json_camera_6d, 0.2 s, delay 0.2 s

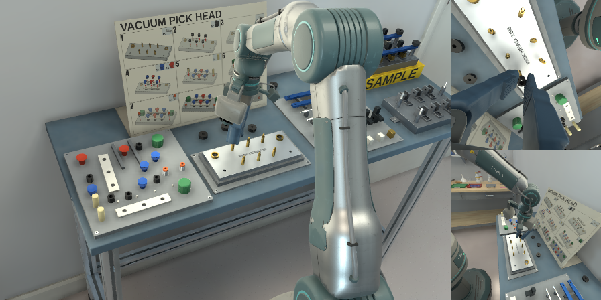R 21 -30 1162, -17 84 52, -28 46 -84, 14. Camera 824, 11 -73 -67
{"arm": {"position": [0.021, -0.030, 1.162], "rotation": [0.944, 0.289, -0.159, -0.283, 0.462, -0.840], "gripper": 0.014}}

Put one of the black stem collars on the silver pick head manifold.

{"arm": {"position": [0.019, -0.019, 1.173], "rotation": [0.944, 0.290, -0.159, -0.283, 0.462, -0.840], "gripper": 0.011}}
